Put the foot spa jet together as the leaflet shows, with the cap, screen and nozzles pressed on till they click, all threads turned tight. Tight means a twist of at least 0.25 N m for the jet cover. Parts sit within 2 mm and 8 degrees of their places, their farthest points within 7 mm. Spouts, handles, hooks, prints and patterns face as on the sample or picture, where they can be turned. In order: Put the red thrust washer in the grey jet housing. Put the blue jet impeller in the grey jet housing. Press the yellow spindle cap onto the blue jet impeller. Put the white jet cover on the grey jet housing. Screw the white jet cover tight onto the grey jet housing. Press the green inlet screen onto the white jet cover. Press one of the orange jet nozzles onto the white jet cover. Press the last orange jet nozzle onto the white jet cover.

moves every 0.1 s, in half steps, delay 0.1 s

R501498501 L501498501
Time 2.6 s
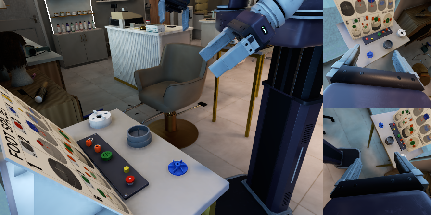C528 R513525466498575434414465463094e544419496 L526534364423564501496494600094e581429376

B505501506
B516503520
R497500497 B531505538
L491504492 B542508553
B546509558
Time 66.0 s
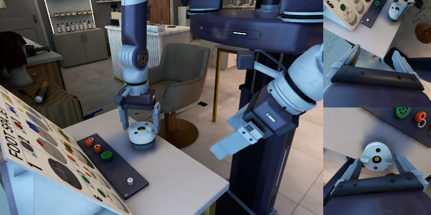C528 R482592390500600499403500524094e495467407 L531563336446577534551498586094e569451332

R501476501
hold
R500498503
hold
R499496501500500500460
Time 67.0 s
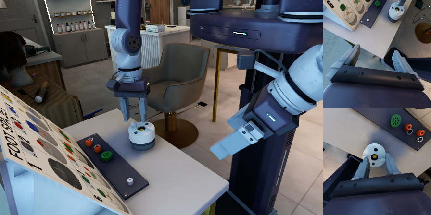C528 R476582387501600493401502516045e493460412 L531563336446577534551498586094e569451332

R438526454458472497500
R447542456449474500500
R457550458442476501500
R465546464443480502500
R477538475452486503500e483596539 Le497500497
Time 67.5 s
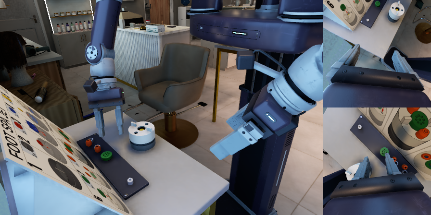C528 R461589375509590457401505490045e482475421 L530563336446577534551498586094e569450332

R488524484467490502500
R498514494483494502500
R501504499493498501500 L501498501
hold
hold
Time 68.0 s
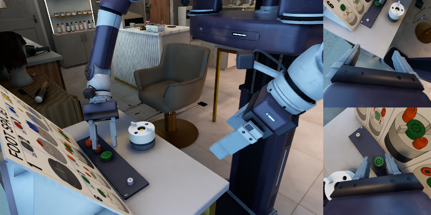C528 R457595370512577437402500481045e479490427 L530563336446577534551498586094e569450331

hold
R500506497
R501514492
R502522493
R500524497
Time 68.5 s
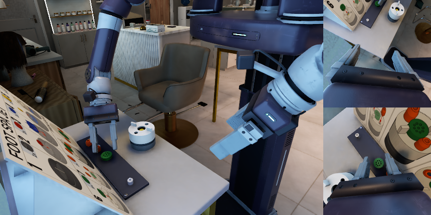C528 R458597369512577437402500481045e479492426 L530563336446577534551498586094e569450331

R501518501
R500510503
hold
hold
hold
R503498503500500500475
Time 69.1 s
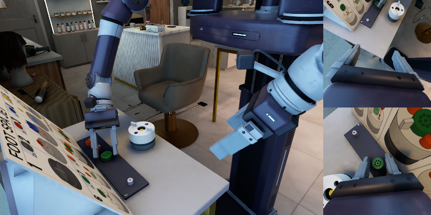C528 R457601369512577437402500481045e480497426 L531563336446577534551498586094e569450331

hold
hold
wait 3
R501494501
R501484501
R505466503500492500500
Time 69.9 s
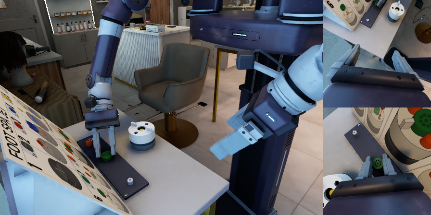C528 R457601369512577437402500481032e480496426 L530563336446577534551498586094e569450331

R512448508500482500500
R530430513500474500500
R553422520500466500500
R575432530500462500500
R585454539500462497500
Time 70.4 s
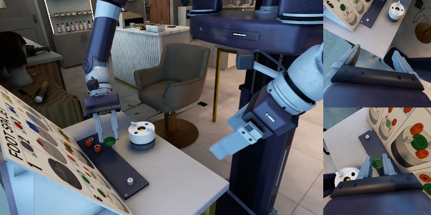C528 R463587371521577440406499465032e480482426 L530563336446577534551498586094e569451331

R584478543500466497500
R571498544500470497500
R553508539499476499500
R533512532500484500500
R517510522500490500500
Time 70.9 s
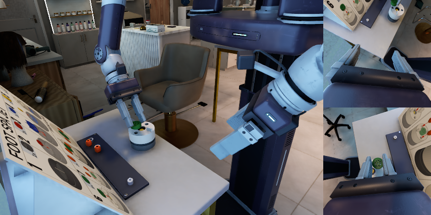C528 R482582381538577448419499441032e483474427 L531563336446577534551498586094e568451331

R508504512
R504500504500498500500
R503498503
hold
hold
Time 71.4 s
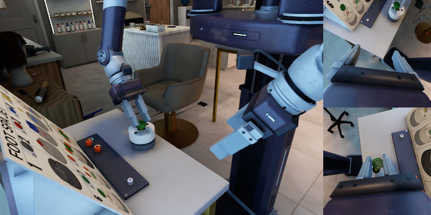C528 R484583383540577450422500437032e482475428 L530563336446577534551498586094e569451331

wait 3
R499500511500504500500
R499500523500506500500
R498502525500508500500
R500506524500506500500
R500510516500504500500
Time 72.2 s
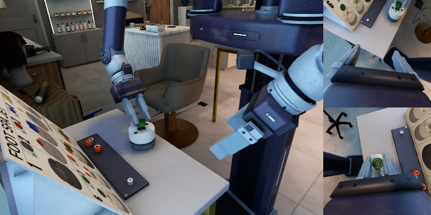C528 R484584387538577448420500441032e482474430 L531563336446577534551498586094e569451331

R501514507
R500514503
R501512501
R501508501
R501506501
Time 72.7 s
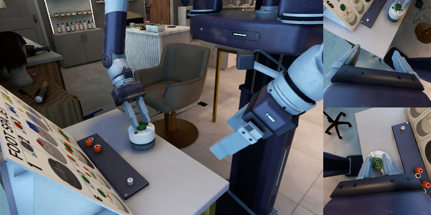C528 R483588388537577448419500441032e481477431 L530563336446577534551498586094e568451331

R500504503
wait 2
R501498501
hold
R501502501
R501506501
R501510501
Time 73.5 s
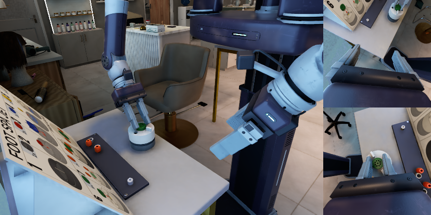C528 R483589388537577448419500441032e481479431 L531563336446577534551498586094e568450331

R501514501
R501518501
R501522501
hold
R501520501
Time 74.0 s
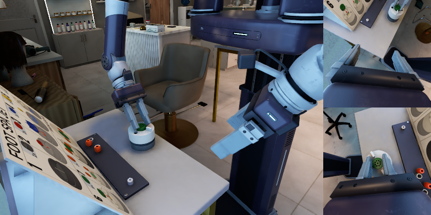C528 R483589388538576447419500441032e480480431 L531563336446577534551498586094e568451331

R501512501
R501504501
R501500501
R501498501
hold
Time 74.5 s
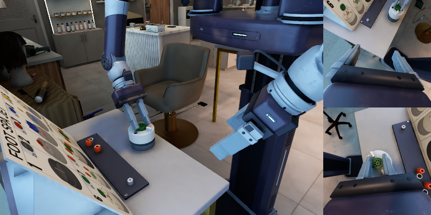C528 R483589388538576448419500441032e481479431 L530563336446577534551498586094e568451331

hold
hold
hold
R501498501500500500510
R500498503500500500505
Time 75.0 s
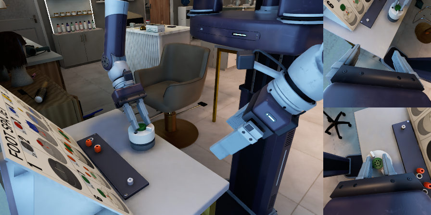C528 R483589388538577448419500441034e481479431 L530563336446577534551498586094e569450331

hold
hold
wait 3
R501484501
R500468500499502501500
R491466492500512500500
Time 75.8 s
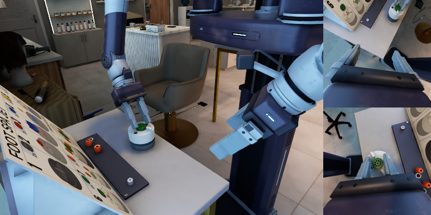C528 R483587388537577448419500442037e481478431 L530563336446577534551498586094e568450331

R476472481500524500500
R452478473500536500500
R435486469499546499500
R425500473497550500500
R422514478499550501500
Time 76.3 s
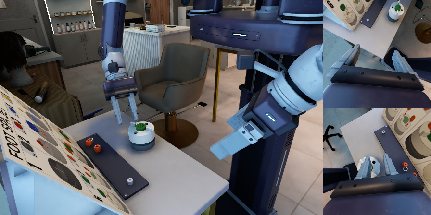C528 R472581382521576439405500468037e482472431 L531563336446577534551498586094e568450331

R423526485500550500500
R427534490500550500500
R435536493500546503500
R445532495500540503500
R459526499500532503500
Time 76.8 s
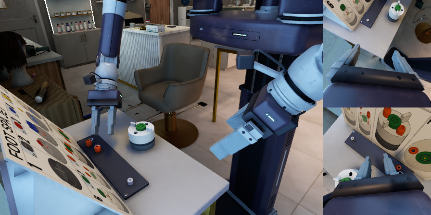C528 R453589378494576436401500510037e481481431 L530563336446577534551498586094e569450331

R473520500500524500500
R484512500500514500500
R493504501
R497500503500502503500
hold
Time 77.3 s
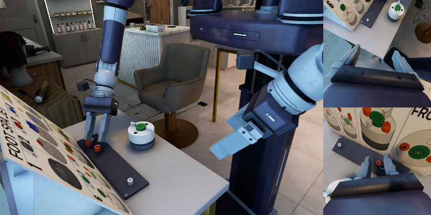C528 R448593377484576437403500525037e482486430 L530563336446577534551498586094e569450331

R501498501
hold
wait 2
R501504501500500500494
R501510499
R501516499
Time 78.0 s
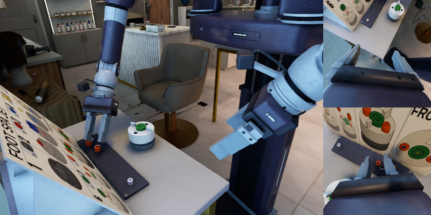C528 R448594377484576438403500525032e482486430 L530563336446577534551498586094e569450331

R500520500
R501520501
R503518503
R501512501
R500506503
